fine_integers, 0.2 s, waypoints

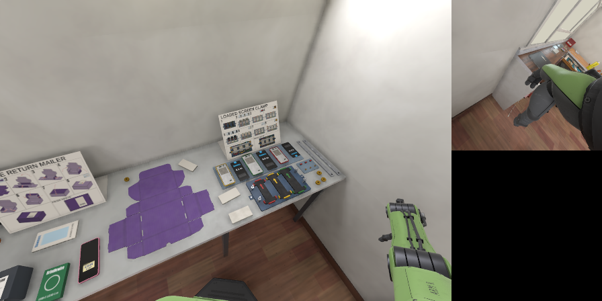R 350 -644 129, 0 1 -100, -63 -77 0, 82, tips 15 -2 124, 24 95 126, 6 96 125, -10 40 66. Base. Head 6 48. Camera 128 7 881, 67 7 -74, 10 -100 0
35044,-64443,12922,-29556,10526,51,8205,1489,-166,12440,2362,9523,12563,606,9554,12537,-1005,3967,6629,0,0,0,976,8367

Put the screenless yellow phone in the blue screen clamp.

35069,-64441,12933,-29559,10515,42,8213,1505,-144,12428,2358,9519,12565,608,9572,12538,-1006,3959,6628,-92,-2,274,976,8367
